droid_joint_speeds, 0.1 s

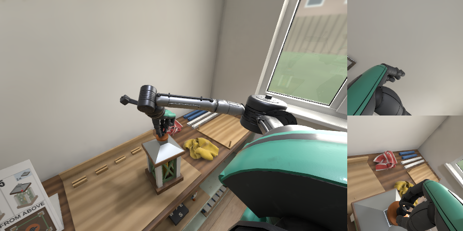R joints 72 68 -69 117 49 -109 104, 444 -355 304, 0 -1 -100, 41 -91 1, 18, tips 15 29 125, 23 62 125, 6 62 126, -10 43 56, -22 41 51. L joints 32 45 21 109 95 -65 65, 466 295 644, 22 -97 2, -97 -22 -9, 96, tips 15 12 123, 21 -106 124, 4 -106 125, -13 -107 122, -28 -104 102. Torso joints 412. Base. Head -44 30. Camera 70 -62 657, 62 -60 -50, -69 -72 1

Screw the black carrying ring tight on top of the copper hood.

[-0.15, 0.70, 0.11, 0.34, 0.21, 1.44, -1.64, 0.73, 0.000, -0.023, -0.011, -0.002, 0.035, -0.002, 0.000, 0.047, -0.011, 0.002, -0.022, 0.032, -0.005, -0.010, 0.011, 0.01, 0.00, -0.01, -0.03, 0.00, 0.00, -0.02, 0.00, 0.000, 0.000, 0.000, 0.000, 0.000, 0.000, 0.000, 0.000, 0.000, 0.000, 0.000, 0.000, 0.000, 0.000, 0.000, 0.000, 0.000, 0.000, 0.00, 0.00, 0.00]
